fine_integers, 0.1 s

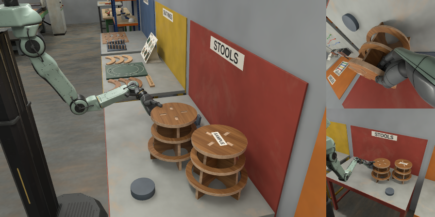R 707 -42 273, 61 -73 31, 23 -21 -95, 14, tips 19 41 148, 31 74 150, 8 75 149, -13 52 67. Base. Camera 636 -1380 976, 6 88 -46, 100 -7 -2
70692,-4237,27331,-4990,14827,-20172,1416,1925,4085,14825,3109,7357,14952,830,7465,14913,-1333,5211,6747,0,0,0

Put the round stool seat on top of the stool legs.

70692,-4226,26849,-4913,14651,-20273,50,2118,6575,13841,2909,6154,14570,801,6526,14644,-1332,5219,6749,5,0,0
